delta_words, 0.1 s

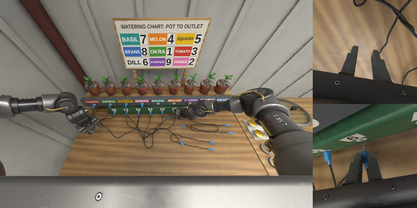R 155 724 463, -31 82 48, 94 34 2, 12. L -408 647 291, -8 99 7, 63 0 78, 27. Base. Head 0 52. Camera 780, 0 79 62, 100 0 0

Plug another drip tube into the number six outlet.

R right 1 up 2 away 4 close 12 L right 0 B500500500
